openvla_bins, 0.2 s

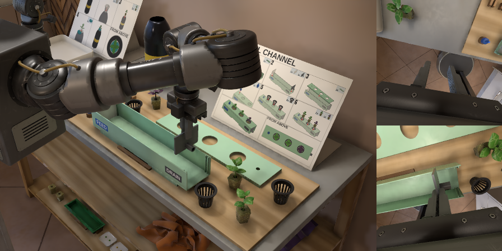R -5 23 1225, -1 82 58, 70 41 -58, 3. L -517 -220 1510, 0 82 57, 71 40 -58, 38. Base. Camera 1682, 0 -82 -57

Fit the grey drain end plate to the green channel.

140 142 110 128 128 128 0 128 128 128 128 128 128 88 128 128 128
